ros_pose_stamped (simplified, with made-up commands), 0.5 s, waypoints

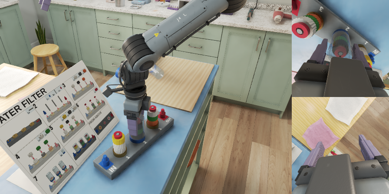R 429 -382 352, 46 -14 -88, -29 -96 0, 94. L 461 302 93, 0 0 -100, 84 55 0, 66. Base. Camera 839 780 638, -54 -61 -58, -74 67 -1
right_pose: {position: {x: 0.4291, y: -0.3823, z: 0.3525}, orientation: {x: 0.958, y: -0.142, z: 0.245, w: 0.039}}
right_gripper: {position: 0.0940}
left_pose: {position: {x: 0.4607, y: 0.3025, z: 0.0929}, orientation: {x: -0.475, y: -0.880, z: 0.000, w: 0.001}}
left_gripper: {position: 0.0660}
base: {forward: 0.0000, left: 0.0000, turn_left: 0.000}

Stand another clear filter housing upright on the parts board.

right_pose: {position: {x: 0.4290, y: -0.3823, z: 0.3530}, orientation: {x: 0.958, y: -0.142, z: 0.245, w: 0.039}}
left_pose: {position: {x: 0.4610, y: 0.3031, z: 0.0931}, orientation: {x: 0.016, y: -1.000, z: 0.001, w: 0.001}}
base: {forward: -0.0002, left: 0.0000, turn_left: 0.000}
